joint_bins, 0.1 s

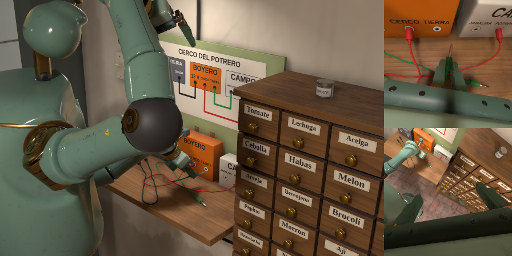R joints 134 52 -55 116 -103 122 -36, 293 -173 616, 54 42 -73, 84 -36 41, 110. L joints 11 -3 3 111 20 -98 38, 500 277 67, 59 15 -80, 23 -97 -1, 12. Torso joints 427. Base. Camera 34 -1157 849, 29 88 -37, 95 -31 1

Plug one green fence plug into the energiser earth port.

128 128 128 128 128 128 128 255 131 124 129 122 117 129 138 0 128 128 128 128
